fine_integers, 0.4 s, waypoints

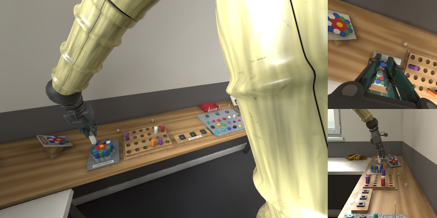R 611 226 136, 29 4 -95, 14 -99 0, 17. Camera 138 -17 511, 83 -16 -53, -19 -98 0
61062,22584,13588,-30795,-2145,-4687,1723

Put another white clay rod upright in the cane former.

60920,22516,12679,-30791,-2149,-4695,1349
